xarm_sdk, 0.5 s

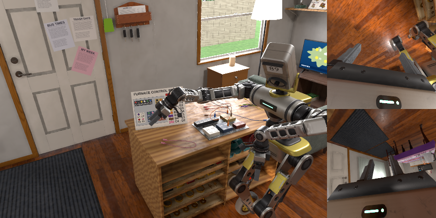R 712 -215 350, 67 -25 -70, 35 94 0, 44. L 330 190 170, 0 0 -100, -72 -70 -1, 110. Base. Camera 1085 855 990, -34 -82 -45, -91 41 -5
right.set_servo_cartesian([711.8, -214.9, 349.8, -180.0, 45.9, 159.4])
right.set_gripper_position(336)
left.set_servo_cartesian([330.0, 190.2, 170.0, -179.7, 0.0, -45.7])
left.set_gripper_position(850)
base.move(0.0, 0.0, 0.0)

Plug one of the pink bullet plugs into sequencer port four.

right.set_servo_cartesian([712.4, -214.9, 349.2, -179.9, 45.8, 159.4])
left.set_servo_cartesian([330.4, 190.2, 169.8, -179.8, 0.0, -45.7])
base.move(-47.2, 0.0, 0.0)
